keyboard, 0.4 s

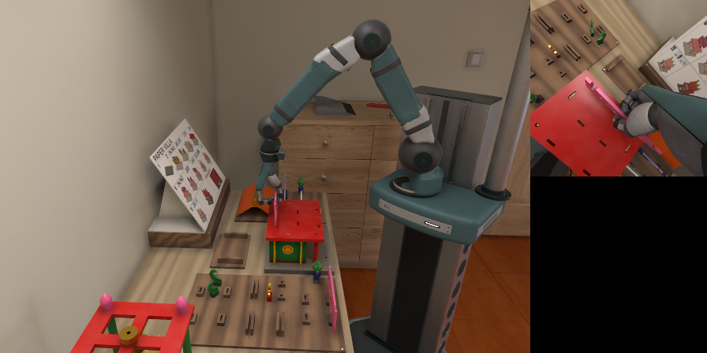R 48 571 1070, 61 79 -1, -79 61 1, 0, tips 19 57 116, 23 64 94, 5 67 99. Base. Camera 745, 0 42 91, 100 1 0

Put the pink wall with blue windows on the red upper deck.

> f14 s1 e1 j1
